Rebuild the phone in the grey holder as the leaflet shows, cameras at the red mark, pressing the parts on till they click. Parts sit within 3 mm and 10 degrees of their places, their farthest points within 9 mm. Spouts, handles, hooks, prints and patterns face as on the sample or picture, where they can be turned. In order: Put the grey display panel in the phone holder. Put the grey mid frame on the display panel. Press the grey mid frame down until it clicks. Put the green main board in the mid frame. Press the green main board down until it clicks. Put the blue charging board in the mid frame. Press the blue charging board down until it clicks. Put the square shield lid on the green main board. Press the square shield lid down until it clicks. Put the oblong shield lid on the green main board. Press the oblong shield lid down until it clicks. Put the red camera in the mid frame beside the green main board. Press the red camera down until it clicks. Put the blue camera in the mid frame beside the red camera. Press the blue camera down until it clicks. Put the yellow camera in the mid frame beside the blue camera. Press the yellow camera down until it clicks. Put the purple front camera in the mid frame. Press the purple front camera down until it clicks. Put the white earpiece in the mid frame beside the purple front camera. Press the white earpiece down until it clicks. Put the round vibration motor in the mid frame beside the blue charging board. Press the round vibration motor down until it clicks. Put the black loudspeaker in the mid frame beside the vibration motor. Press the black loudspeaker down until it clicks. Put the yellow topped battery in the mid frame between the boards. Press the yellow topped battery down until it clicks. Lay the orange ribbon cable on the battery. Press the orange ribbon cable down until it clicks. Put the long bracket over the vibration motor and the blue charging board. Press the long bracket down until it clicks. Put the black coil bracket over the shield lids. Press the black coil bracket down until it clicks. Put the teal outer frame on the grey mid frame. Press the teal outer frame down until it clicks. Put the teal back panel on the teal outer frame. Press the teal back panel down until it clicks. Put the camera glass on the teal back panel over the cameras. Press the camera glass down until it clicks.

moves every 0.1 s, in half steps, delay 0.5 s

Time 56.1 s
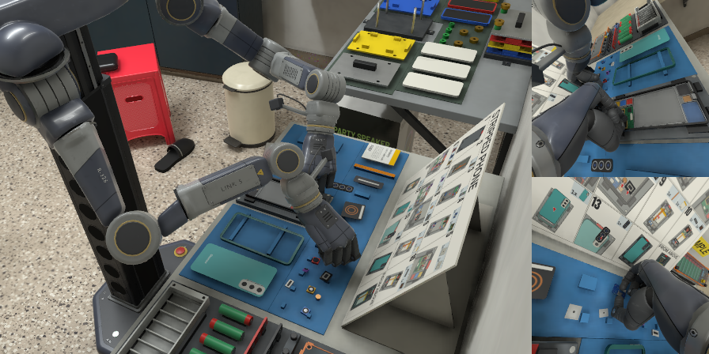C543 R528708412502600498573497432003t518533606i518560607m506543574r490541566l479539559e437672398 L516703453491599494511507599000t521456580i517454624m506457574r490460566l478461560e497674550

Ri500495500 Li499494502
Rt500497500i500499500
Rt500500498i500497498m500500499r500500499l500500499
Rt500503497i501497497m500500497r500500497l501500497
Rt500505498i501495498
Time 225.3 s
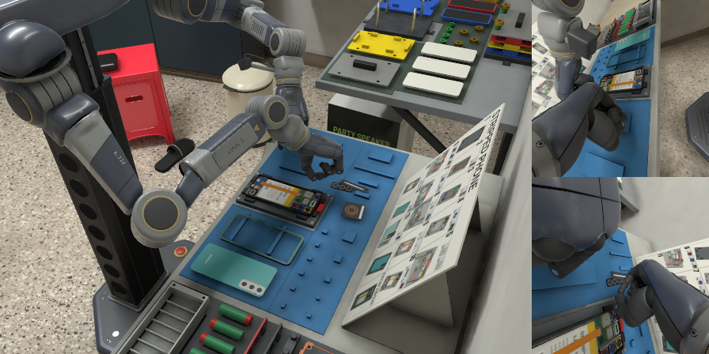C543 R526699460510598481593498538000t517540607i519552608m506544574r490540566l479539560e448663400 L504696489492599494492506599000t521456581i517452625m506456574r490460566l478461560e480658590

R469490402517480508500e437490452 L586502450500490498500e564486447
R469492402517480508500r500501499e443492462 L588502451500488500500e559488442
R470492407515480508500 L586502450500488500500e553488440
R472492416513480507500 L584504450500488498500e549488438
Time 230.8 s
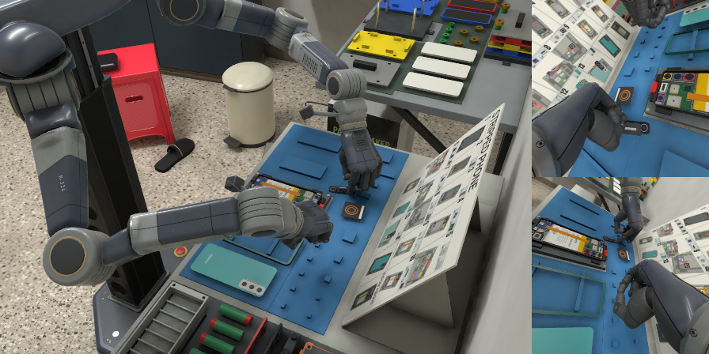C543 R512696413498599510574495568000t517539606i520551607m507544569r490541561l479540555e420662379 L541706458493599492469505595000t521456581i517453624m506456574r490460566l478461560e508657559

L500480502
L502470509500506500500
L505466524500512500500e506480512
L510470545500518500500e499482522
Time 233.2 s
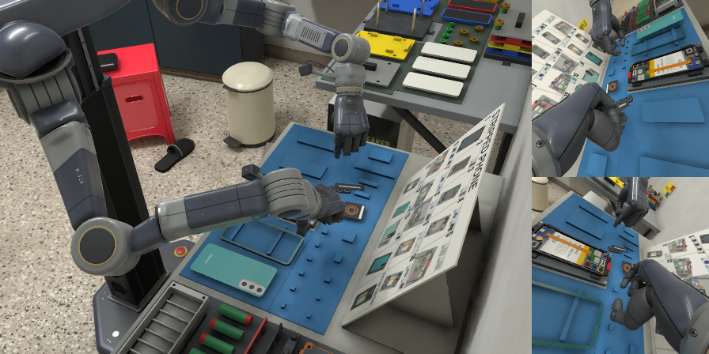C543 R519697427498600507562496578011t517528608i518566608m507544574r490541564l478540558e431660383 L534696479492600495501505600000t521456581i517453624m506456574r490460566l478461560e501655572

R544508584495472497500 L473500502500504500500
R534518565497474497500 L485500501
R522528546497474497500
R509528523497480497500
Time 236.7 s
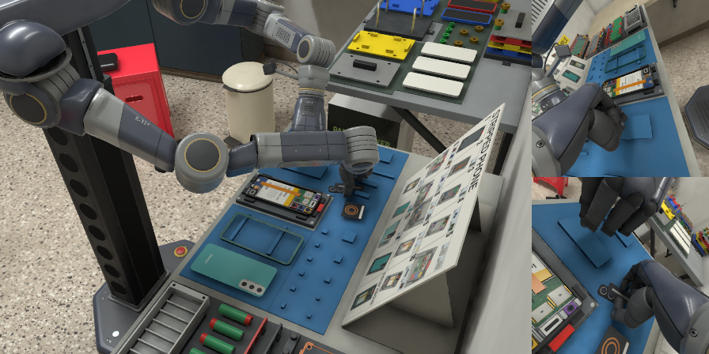C543 R540710464500600497515503599007t517531607i518562609m507544574r490540566l479539559e467649420 L513697481491600496512505599000t521456581i517453624m506456574r490460566l478461560e494657579

Ri500496498m500500497l500500498
hold
R498494500500502500500m500500497r500501498l500501498 L495498503
R498482500500506500500 L489498510500496500500
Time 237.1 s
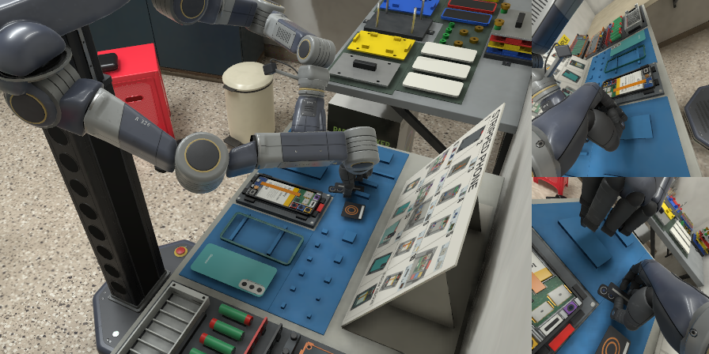C543 R540710464500600497515503599007t518531606i518561608m507544571r490540563l479539557e467649420 L513697481491600496512505599000t521456581i517453624m506456574r490460566l478461560e494657579

R494464499500514498500 L481498520500492500500
R488446499500524498500 L472496531500488500500
R474450498500534498500t500502498r499501499l500501499e470504434 L469494536500484500500
R457470498500544498500 L469494534500484500500
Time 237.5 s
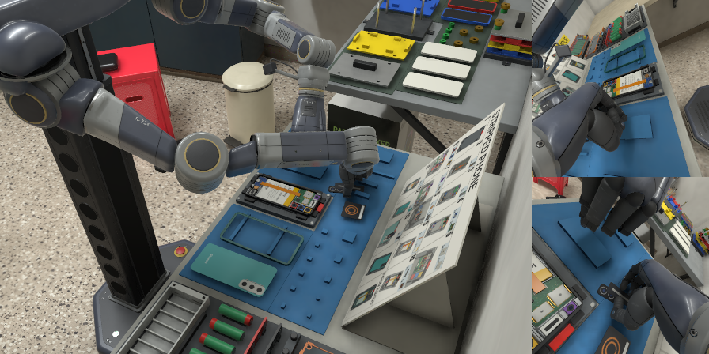C543 R540710464500600497515503599006t518531606i518561608m507544568r490540561l479539555e467649420 L513697481491600496512505599000t521456581i517453624m506456574r490460566l478461560e494657579

R443490499500554498500 L474496531500488500500
R434496501500560498500 L480498524502490500500
R428498502500564498500 L484498517502492500500
R423498503502568499500
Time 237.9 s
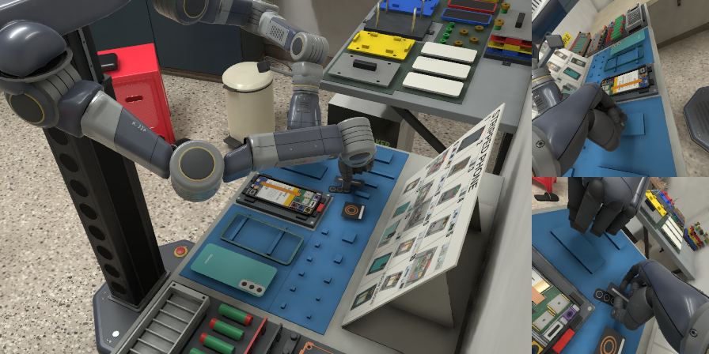C543 R540703464500600497525503597006t518531607i518561608m507544566r490541559l479540553e464649413 L510697485491599495506505600000t521456581i517453624m506456574r490460566l478461560e488658584

R423498505502568499500
R425498503500568498500 L498498500
R428498502500568498500e475536509
R426498501500568498500e483536519
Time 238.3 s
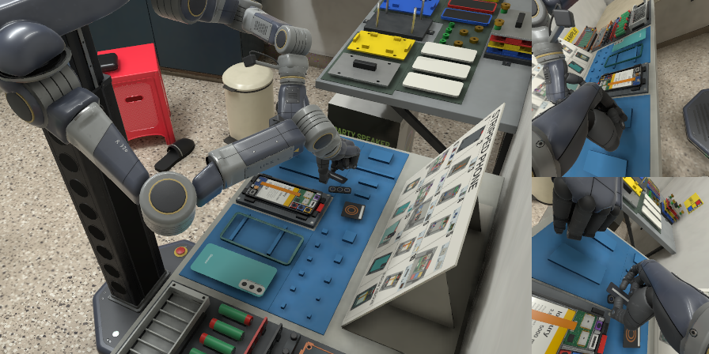C543 R529700463500600496560503580006t518532606i518561608m507544566r490541558l478541553e453654397 L504696492492599494496505600000t521456581i517453624m506456574r490460566l478461560e477659590

R426498499499568498500e492538533
R428498500498568500500e500538543
R432502501498566500500e506536546
R445510499498556500500e506530546
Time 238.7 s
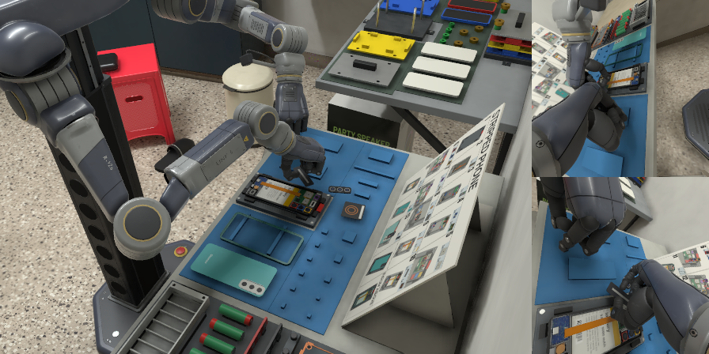C543 R513700464501600497591501541006t518532606i518561608m507544566r490541558l478541553e442662392 L503696493492600495494505600000t521456581i517453624m506456574r490460566l478461560e476659591

R459518499498544500500e501526539
R476524498498532501500e499518529
R490524500498520501500
R496514499
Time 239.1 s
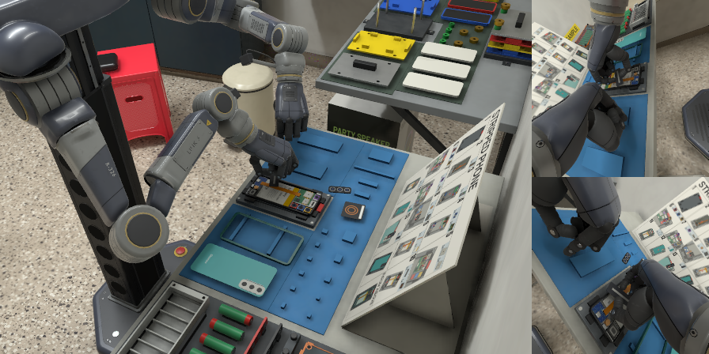C543 R497699464501600498600498492006t518532606i518561608m507544566r490541558l478541553e439670398 L503696493492600495494505600000t521456581i517453624m506456574r490460566l478461560e476659591

hold
R498500500500500500500
hold
hold
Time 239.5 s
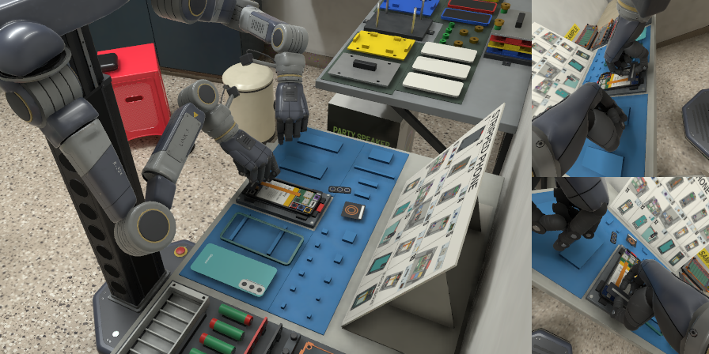C543 R489702464502600497591497458006t518532606i518561608m507544566r490541558l478541553e439676406 L503696493492600495494505600000t521456581i517453624m506456574r490460566l478461560e476659591

R498498500500498500500
R498500500501494502500
R498500500501492504500
R500500500501490502500
R500502500501492502500
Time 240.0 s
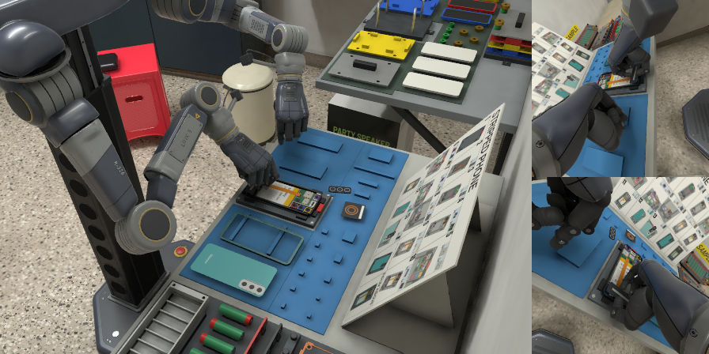C543 R489704464501600496589497455006t518532606i518561608m507544566r490541558l478541553e439677407 L503696493492600495494505600000t521456581i517453624m506456574r490460566l478461560e476659591

R498504500501494502500
hold
hold
Rt499502498
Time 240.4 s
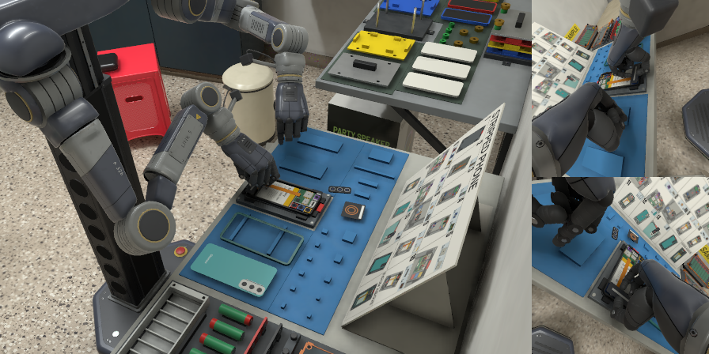C543 R489705464499600497591499459006t518532606i518561608m507544566r490541558l478541553e438677407 L503696493492600495494505600000t521456581i517453624m506456574r490460566l478461560e476659591

R498500500t500501499i501498499
Rt500499500i500501500
Rt500498500i500502500
Rt500496501i499503500
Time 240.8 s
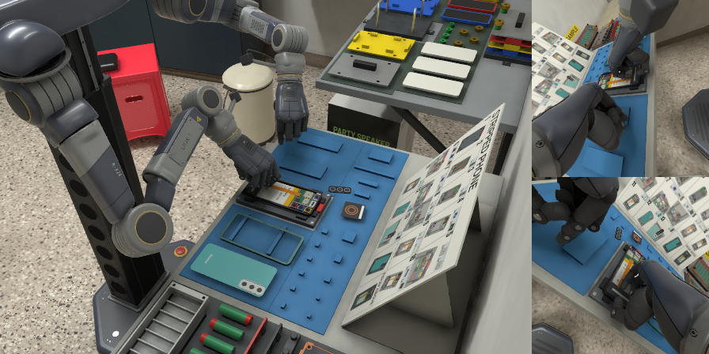C543 R489705464498600498593501462006t518532606i518561608m507544566r490541558l478541553e438676405 L503696493492600495494505600000t521456581i517453624m506456574r490460566l478461560e476659591

Rt500495501i499504500
Rt500491502i499509500m500500503r500500502l500500502
Rt497487501i498514500m500500505r500499504l501498503
Rt498490500m500500506r500499504l500499502
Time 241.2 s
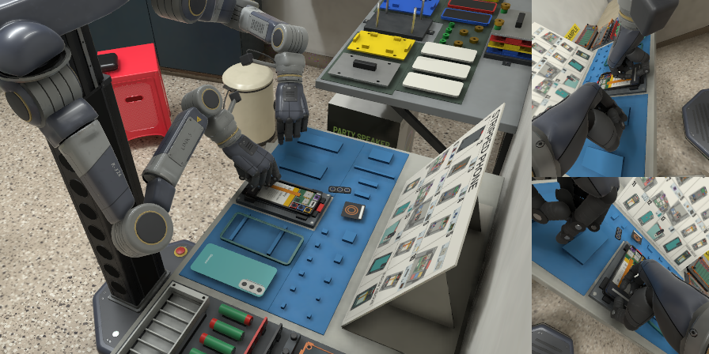C543 R489705464498600498593501462006t518531606i518562608m507544566r490541558l478541553e437677405 L503696493492600495494505600000t521456581i517453624m506456574r490460566l478461560e476659591

Ri499508499m500500505r500499505l500500502
Rm500500504r500501503l500500502
Rr500500502
Rr500500502l500500502
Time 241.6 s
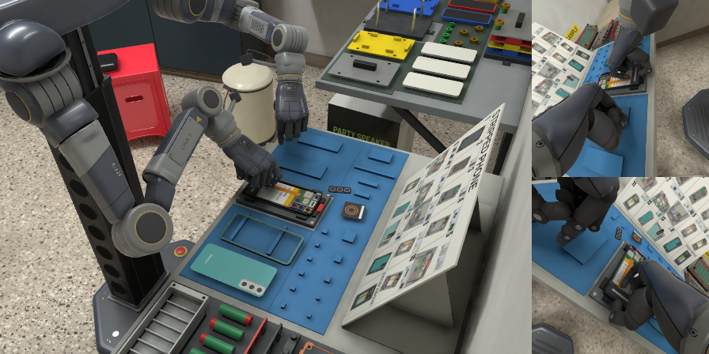C543 R489705464498600498593501462018t518524608i517569608m507544567r490541559l478541554e437677405 L503696493492600495494505600000t521456581i517453624m506456574r490460566l478461560e476659591

Ri500499500
hold
R498492500
R498482500l501499501
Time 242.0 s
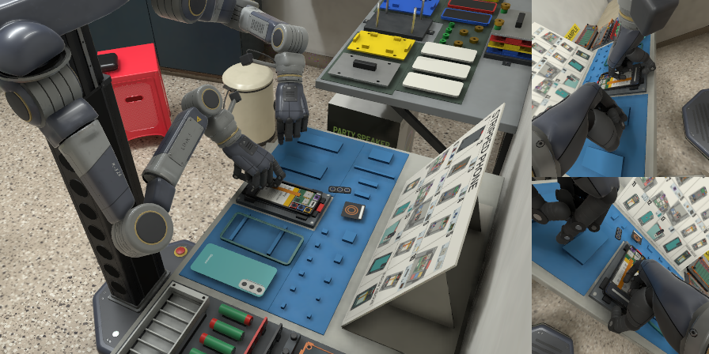C543 R489705464498600498593501462030t516516607i516579607m507544573r490541565l478540557e437677405 L503696493492600495494505600000t521456581i517453624m506456574r490460566l478461560e476659591

R512476493
R532478485500498498500
R556486478e520478486
R577492471500498498500e522474485
R588496467500498498500e521474489 L494500492500502500500
R593498464500498498500e521474490 L490500481
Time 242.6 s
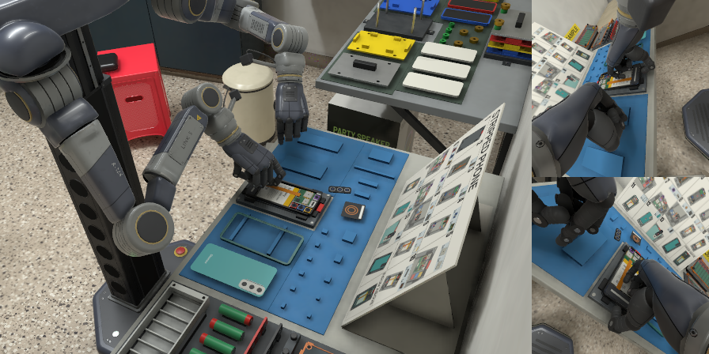C543 R489704464498600498593501462030t516516607i516578607m507544574r490540566l478540558e438676406 L503696493492600495494505600000t521456581i517453624m506456574r490460566l478461560e476659591

R595500465501498496500e522474495 L482502465500506500500
R595500465501498496500e525474498 L473502447500510500500
R593500464501498496500e528472502 L465504428500512500500
R590498466501496496500 L460506415500514500500
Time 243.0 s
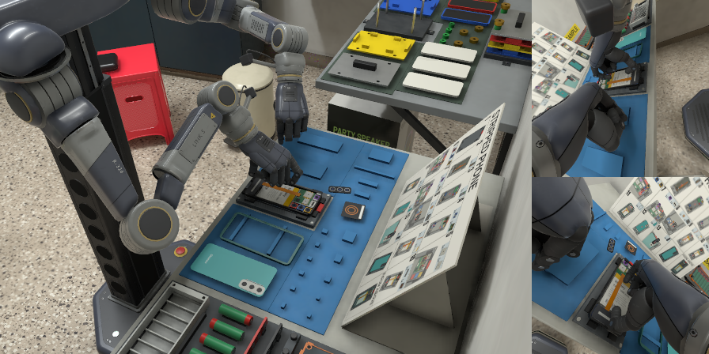C543 R501700460499600498593500464030t516516607i516578607m507544574r490540566l479539559e442672403 L503696493492600495494505600000t521456581i517453624m506456574r490460566l478461560e476659591

R579504469 L460506415498514500500
R561514475501498496500 L464504426498512500500e552510434
R536522486 L470502444500508500500e541504446
R514524495 L478500462500506498500e528502461
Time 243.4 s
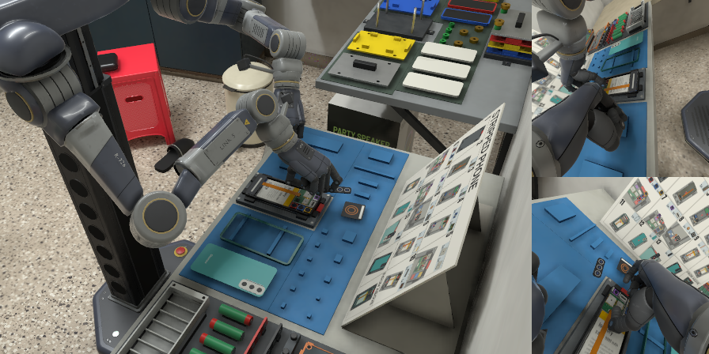C543 R522701452500600498594499465030t516516607i516578607m507544574r490540566l479539559e448666402 L500696486491599495499505600000t521456581i517453624m506456574r490460566l478461560e482660586

R498518500500498498500 L487500478
R496508499
hold
hold
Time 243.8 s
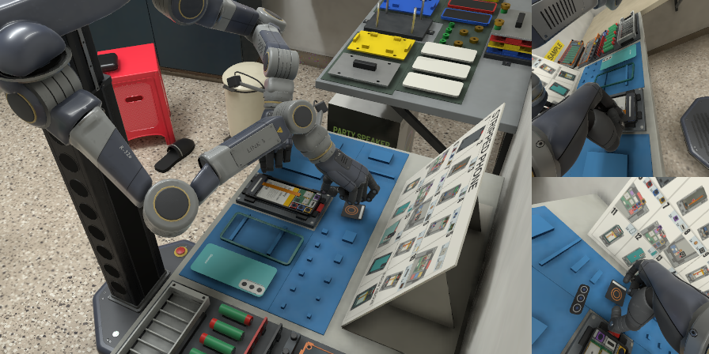C543 R540702446501600499594498467030t516516607i516578607m507544574r490540566l479539559e453661405 L492698468490599496509505599000t521456581i517453624m506456574r490460566l478461560e495663572

hold
R498502501 L495506503
R498506501 L495514505
R498510500 L495518505
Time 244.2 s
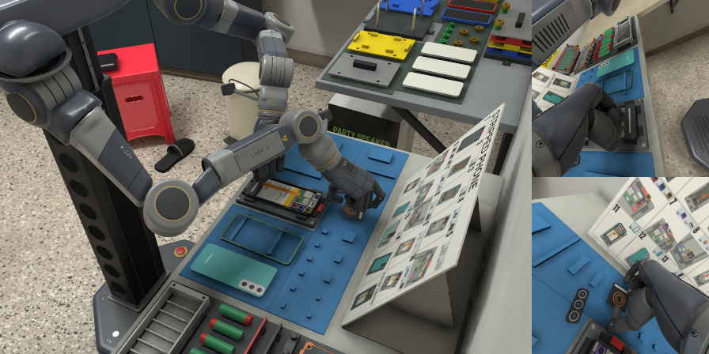C543 R542706445502600499595498468030t516516607i516578607m507544574r490540566l479539559e453662405 L490698463491600496512505599000t521456581i517453624m506456574r490460566l478461560e499664566

R498512500 L497520503
R498512500 L499520504
R498508500 L499524506
R498504500500502500500 L499526506502502500500i500498501
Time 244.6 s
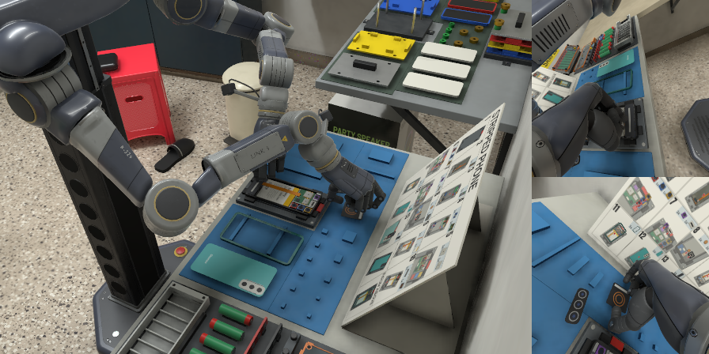C543 R542706445502600499595497468030t516516607i516578607m507544574r490540566l479539559e453662405 L490699463491600496512505599000t521456581i517453624m506456574r490460566l478461560e498664567

hold
R500500500 Li499497501
Li499496501
Li499495502
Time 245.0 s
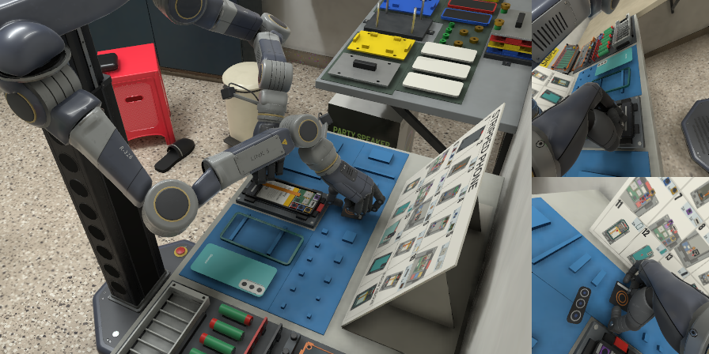C543 R542709445502600499595497468030t516516607i516578607m507544574r490540566l479539559e452663406 L489701464491599495511506599000t521456580i517454624m506456574r490460566l478461560e496665568

hold
hold
Li499495502
R500498500 Li499496501
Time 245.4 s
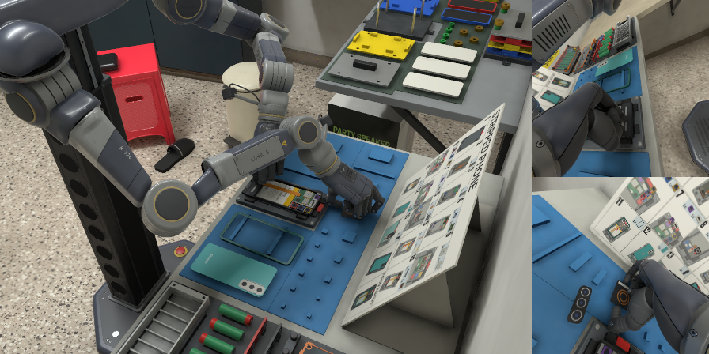C543 R541709445502600499594498467030t516516607i516578607m507544574r490540566l479539559e452663406 L489701464490599493512508599000t521456581i518455624m506456574r490460566l478461560e496666569

Li499495502
Li499494502
R500498500
Li499493502
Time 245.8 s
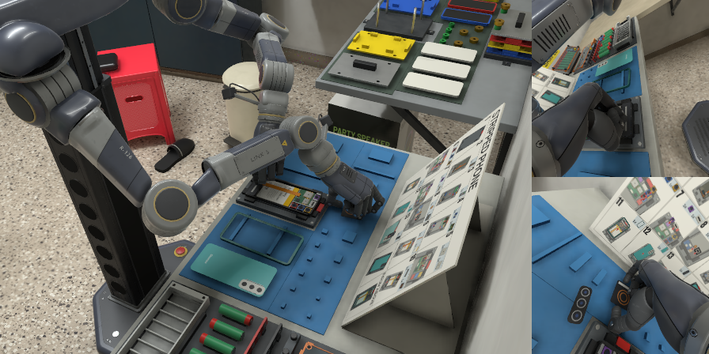C543 R542709445502600499594498467030t516516607i516578607m507544574r490540566l479539559e452663406 L489701464490599493512508599000t521456581i518454624m506456574r490460566l478461560e496666569

hold
Rt501504499i501495500 Li499492502
hold
Ri501495500
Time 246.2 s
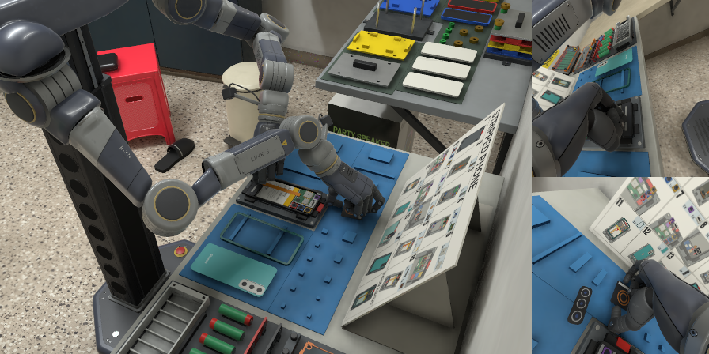C543 R542709445502600499594498467030t516516607i516578607m507544574r490540566l479539559e452663406 L489701464490599493512508599000t521456581i517454624m506456574r490460566l478461560e496666569

Rt500503500i499500500 Li499493502
Rt500502500i500498500r500500499
Rt500503499i500496499m500500497r500500497l500500498
L497518505504500499500
Rt500503499m500500497r500500497l501500497 L497508505504498499500
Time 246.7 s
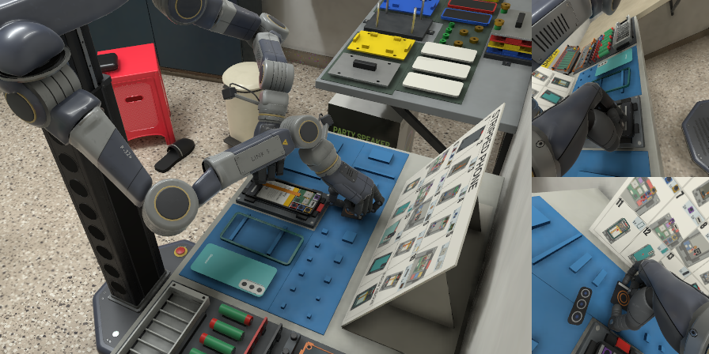C543 R542709445502600499594498467025t516519607i517574607m507544574r490540566l479539559e452663406 L489702464490599494512508599000t521456580i518454624m506456574r490460566l478461560e496666569

R498496500i501496499m500500497r500500497 L506494510504496499500i498492502
R498486500m500500497r500500497l501501498 L519476517502494499500i498492502
R496470501500502500500m500500497r500500497l500500498 L540470530500492500500i499496501
R491456504500504500500e508482492 L559480547500490500500i500501500
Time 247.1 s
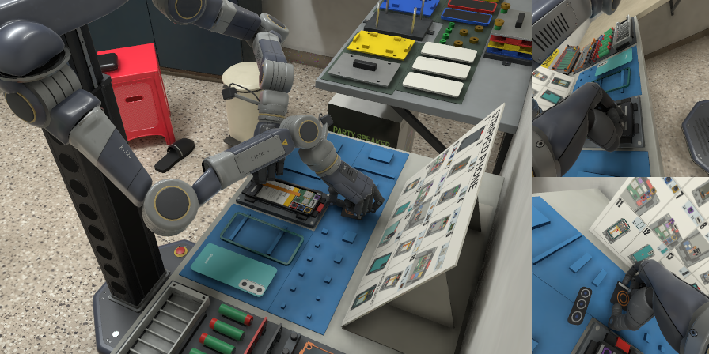C543 R542709445502600499594497467024t516519606i516574608m507544573r490540565l478539558e452663406 L489702464490599494512508599000t521456581i518454624m506456574r490460566l478461560e496666569

R471456510500506500500m500500497r500501498l500501498 L573490556500488500500i500503499
R443470517500508500500 L577494559502488500500e481480537
R421488523500510500500 L572496552502488500500e485482529
R414496525500510500500r500501499 L560496543500490498500e489488520
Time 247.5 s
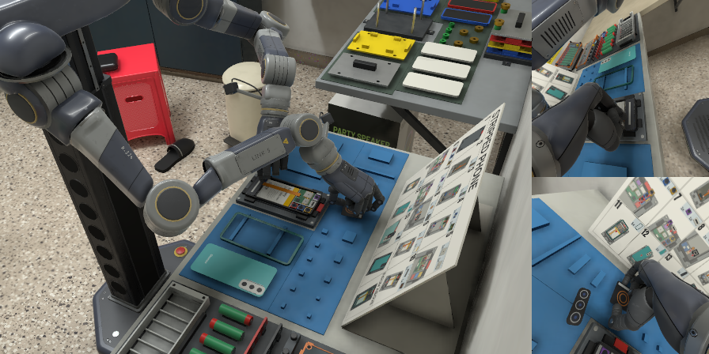C543 R542707445502600499594498467024t516520606i517574608m507544569r490540561l479540555e453663406 L493698467491599495508506599000t521456581i517449625m506456574r490460566l478461560e496664570

R421504523500510500500 L544496533500494498500
R436514520500510500500 L529498523500496500500
R458522513500508502500 L518498512
R482524506500504502500
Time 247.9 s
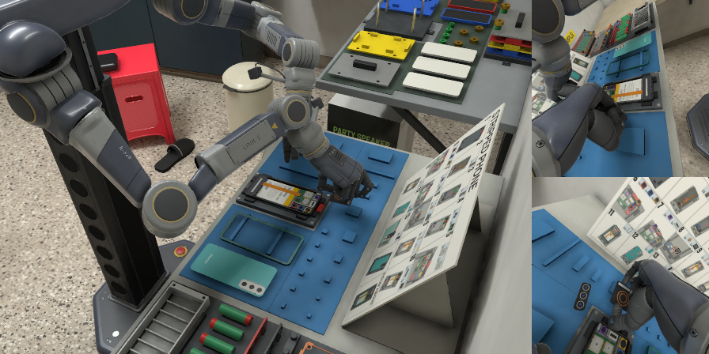C543 R534699448502600499592497462024t516520606i517574608m507544566r490541559l479541553e452662404 L509696479491599495499505600000t521456581i517452625m506456574r490460566l478461560e491661579

R494518501
hold
R499502498 L496500499
hold
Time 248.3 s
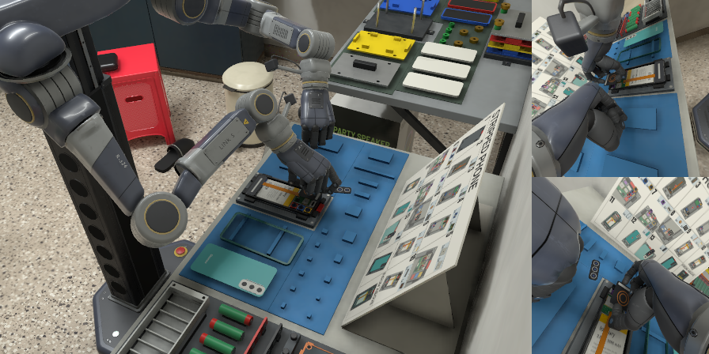C543 R519701453503600499589497455024t516520606i517574608m507544565r490541558l479541553e447668404 L518696485491599494495506600000t521456581i517452625m506456574r490460566l478461560e489659582

hold
R498502500
R498504500500500502500
R498506500
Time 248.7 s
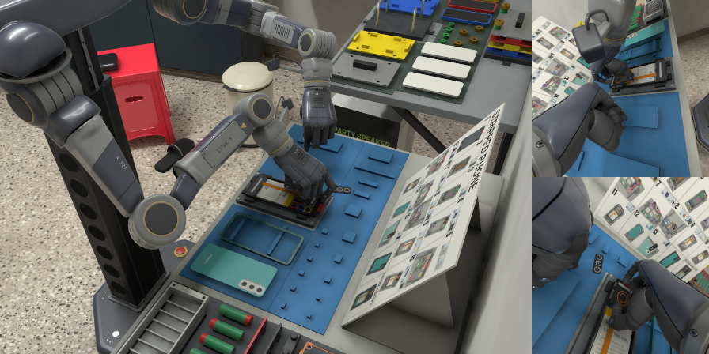C543 R518704453502600499589497454024t516520606i517574608m507544565r490541558l479541553e445670405 L519696486491599494495506600000t521456581i517452625m506456574r490460566l478461560e489659582

R498504500
hold
hold
hold
Rt500502500i500498500
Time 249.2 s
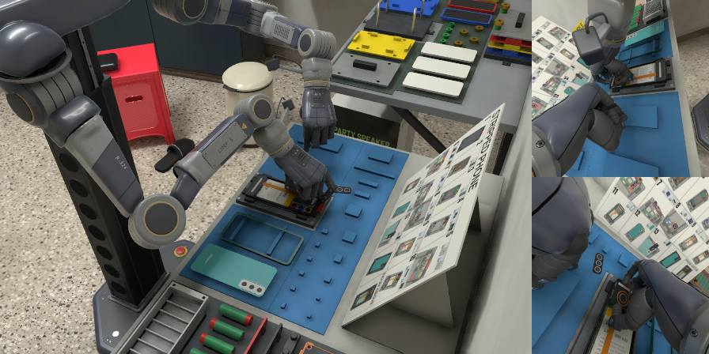C543 R518705453501600498589498454024t516520606i517574608m507544565r490541558l479541553e445670405 L518696486491599494495506600000t521456581i517452625m506456574r490460566l478461560e489659582

Rt501500500i500499500
Rt500498500i500502500
Rt499497501i500503500
Rt499496502i499504500
Rt500498501
Rt500498501i500502500
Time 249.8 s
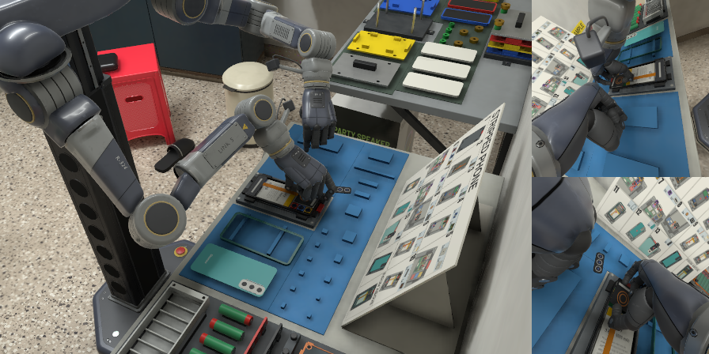C543 R518705453501600498589498454024t516519607i517574608m507544565r490541558l479541553e445670405 L518696486491599494495506600000t521456581i517452625m506456574r490460566l478461560e489659582

Rt499498501
hold
Rt500498501
hold
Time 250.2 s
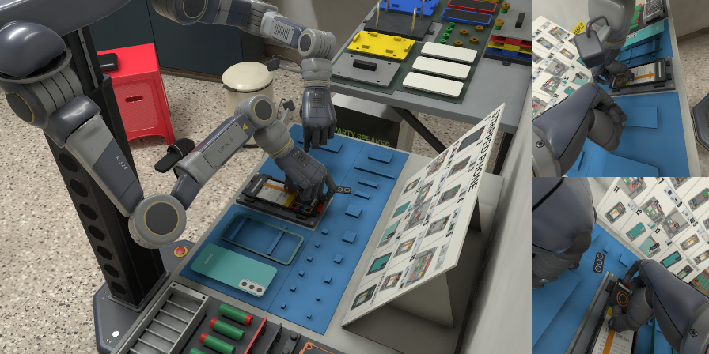C543 R518705453501600498589498454028t516517607i516577607m507544565r490541558l479541553e445670405 L518696486491599494495506600000t521456581i517452625m506456574r490460566l478461560e489659582

R496502499
R496496499500498500500e501492494
R496486501500492500500
R495478497500484498500t501499500i500501501m500500501r500500501l500500501 L497500493
R488476489500472498500i499501501m500500504r500499504 L497500485
R479480483503460497500t500500499m500500506l500499502 L496500472500504500500
R471490475503448497500m500500506r500499504l501498503e440500441 L497502458500506500500
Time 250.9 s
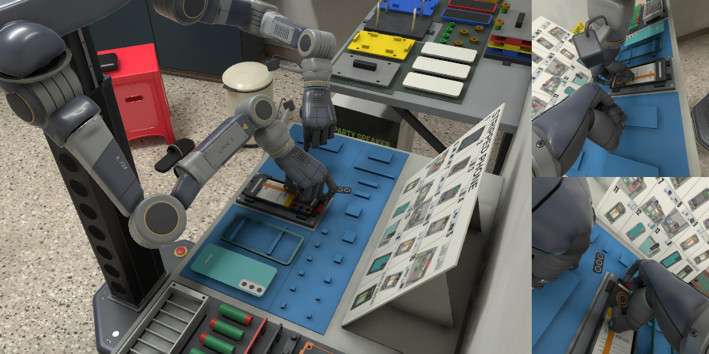C543 R518705453501600498589498454029t515516608i517578607m507544565r490541558l479541553e445670405 L518696486491599494495506600000t521456581i517452625m506456574r490460566l478461560e489659582

R466498469501442496500m500500505r500500504l501498503e427496436 L497502442500508498500
R465498467503438495500r500500502l501498503e422490437 L498502428500510498500
R464498469503436495500r500500502l500500502e425480441 L498504419500512500500
R464498469503438497500e435470446 L497504417500512500500
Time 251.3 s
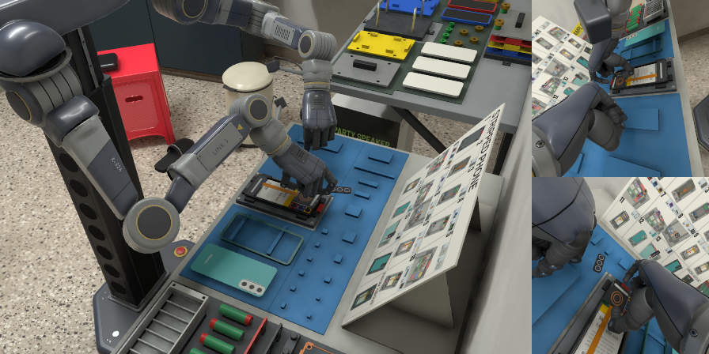C543 R516701452502600499595498470031t516515608i516579608m507544568r490541561l478541554e444669401 L518696484491599494495506600000t521456581i517452625m506456574r490460566l478461560e490659581

R464500469501438496500l500500501e444460450 L497504425500510498500
R465500467501436496500l500500501e455458457 L498504438500510498500
R465500467503436497500l500500501 L498500454498508500500
R466500469503438497500 L497500469
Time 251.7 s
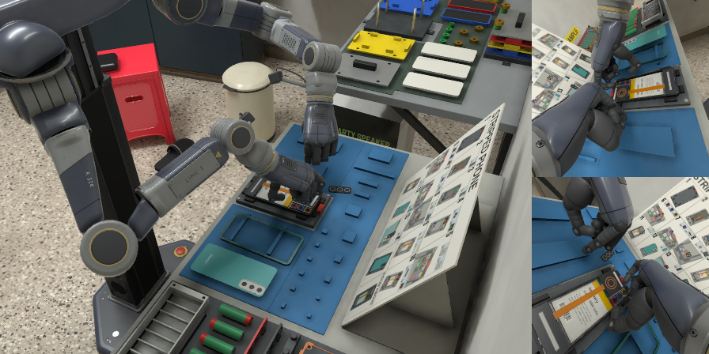C543 R509701446505600502599495513031t516515607i516579608m507543574r490540565l479538558e429668388 L518697470491599495502505600000t521456581i517452625m506456574r490460566l478461560e499658572

R471502477503446497500 L498500483498502500500
R479506483501454496500
R486514491501464496500
R492518498500476498500
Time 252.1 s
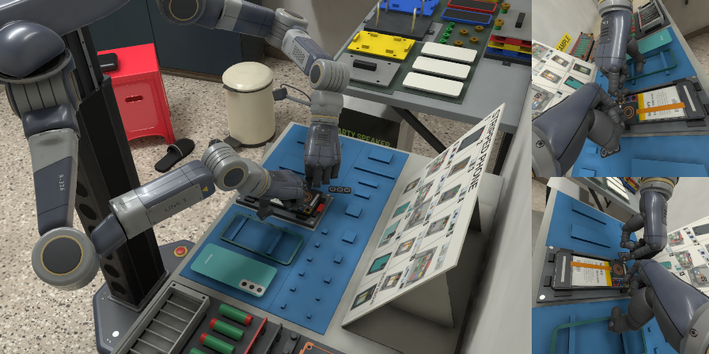C543 R502701439506600506582492557031t516515607i516579608m507544574r490540566l479539559e416660377 L518698455491599496511505599000t521456581i517452625m506456574r490460566l478461560e508657558

R498516501500486500500
hold
R498502501
hold
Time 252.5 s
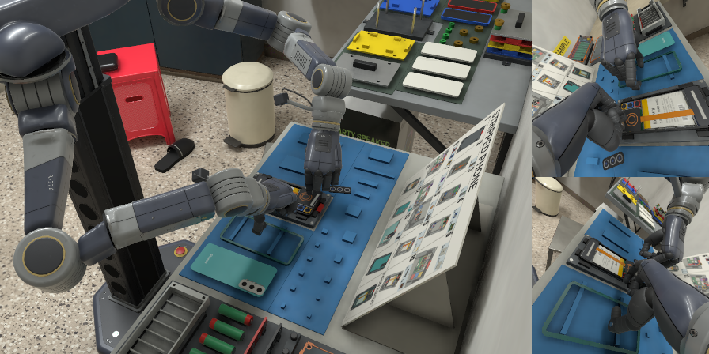C543 R497702434506599509555489583031t516515607i516579608m507544574r490540566l479539559e411658374 L518698451491599496512505599000t521456581i517452625m506456574r490460566l478461560e510657554

hold
hold
Rt501503499i501496499 L495504503
Rt502512499i502488499 L493512504
